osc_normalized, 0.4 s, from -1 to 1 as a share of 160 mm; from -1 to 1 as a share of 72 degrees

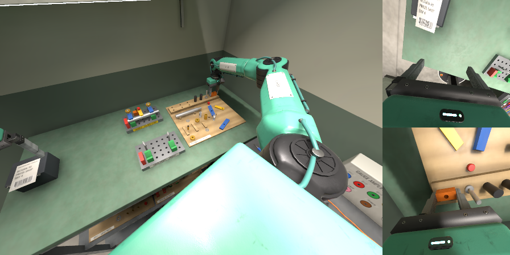R 630 -691 909, -1 -1 -100, 20 98 -1, 48. L 566 237 1093, 0 0 -100, 0 -100 0, 110. Base. Head -40 48. Camera 116 -52 1439, 51 -43 -75, -64 -77 0

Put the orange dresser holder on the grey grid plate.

[-0.002, 0.003, 0.060, 0.000, 0.000, 0.000, 0.32, 0.000, 0.000, 0.000, 0.000, 0.000, 0.000, -1.00, 0.000, 0.000, 0.000, 0.000, 0.000]
